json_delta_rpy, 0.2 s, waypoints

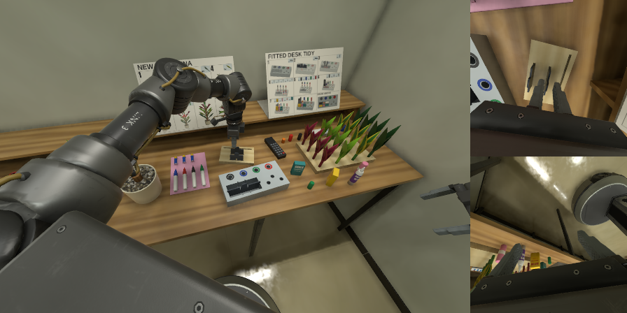R 559 -453 132, 0 42 -91, -100 0 0, 110. L 668 252 88, 0 0 -100, 95 30 0, 18. Base. Head 22 47. Camera 124 29 628, 63 25 -73, 37 -93 0

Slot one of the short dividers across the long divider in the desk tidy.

{"right": {"position": {"x": 0.2, "y": 0.4, "z": 0.0}, "rotation": {"roll": 0.3, "pitch": -0.3, "yaw": 0.4}}, "left": {"position": {"x": 0.0, "y": 0.0, "z": -10.0}}, "base": {"forward": -0.3, "left": 0.0, "turn_left": 0.0}, "head": {"pan": -0.3, "tilt": -1.0}}
